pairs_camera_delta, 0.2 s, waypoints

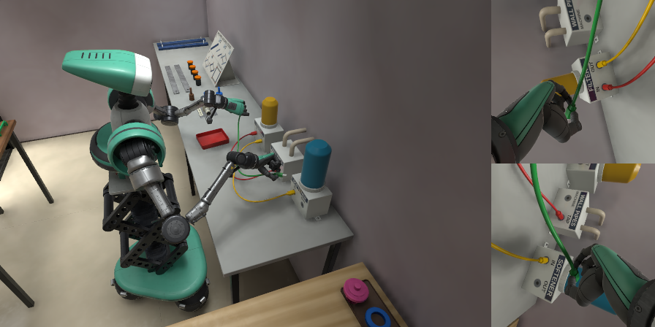R 140 51 1257, 77 62 13, 31 -55 77, 5, tips 18 32 107, 19 61 109, 7 45 63, -10 43 56, -22 42 51. L -16 -266 1593, 33 -5 94, -90 -32 29, 4, tips 19 -33 106, 18 -60 109, 7 -45 63, -10 -43 56, -22 -42 51. Base. Camera 1015, 0 -76 -64

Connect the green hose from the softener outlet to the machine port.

R: position x=+10 y=+6 z=-18 rotation rx=+0.0 ry=-6.7 rz=-5.6 grip=-5 thumb thumb_x=+2 thumb_y=+20 thumb_z=-14 index index_x=+3 index_y=-20 index_z=-13 middle middle_x=+0 middle_y=+0 middle_z=+0 ring ring_x=+0 ring_y=-1 ring_z=+0 little little_x=+0 little_y=+0 little_z=+0 | L: position x=+19 y=+30 z=-40 rotation rx=+0.2 ry=+7.6 rz=+6.5 grip=-4 thumb thumb_x=+0 thumb_y=-16 thumb_z=-8 index index_x=+4 index_y=+19 index_z=-13 middle middle_x=+0 middle_y=+0 middle_z=+1 ring ring_x=+0 ring_y=+0 ring_z=+0 little little_x=+0 little_y=+0 little_z=+0 | base forward=+0 left=+0 turn_left=+0.0
